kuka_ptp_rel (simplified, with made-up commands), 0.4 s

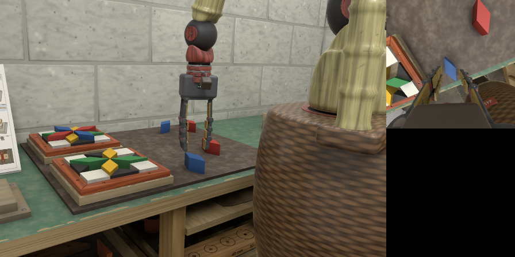R joints -6 2 46 115 1 16 38, 418 39 948, 0 0 -100, -55 -84 0, 47. Torso joints 343. Base. Camera -138 673 1186, 65 -73 -23, -74 -67 5

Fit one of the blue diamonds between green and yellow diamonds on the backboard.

PTP_REL {A1 -0.06, A2 1.88, A3 1.07, A4 -1.18, A5 0.08, A6 -1.76, A7 -0.02}
